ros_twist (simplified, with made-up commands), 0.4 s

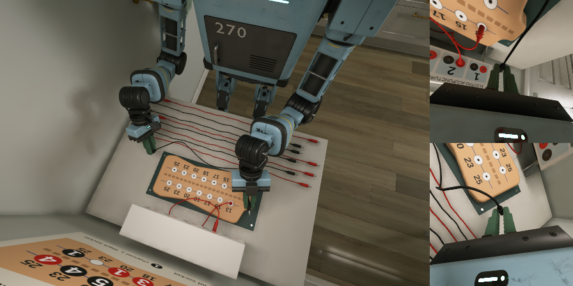R 447 -244 109, 54 21 -82, 84 -23 49, 10. L 524 149 132, 62 22 -75, -32 95 1, 10. Base. Camera 580 85 836, -30 -14 -94, -31 95 -5

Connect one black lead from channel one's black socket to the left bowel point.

right_twist: {linear: {x: 0.049, y: 0.135, z: 0.096}, angular: {x: 1.17, y: 0.35, z: -0.34}}
right_gripper: {position: 0.000}
left_twist: {linear: {x: 0.113, y: -0.103, z: -0.011}, angular: {x: 0.00, y: -0.01, z: -0.70}}
left_gripper: {position: 0.000}
cmd_vel: {linear: {x: 0.000, y: 0.000}, angular: {z: 0.000}}
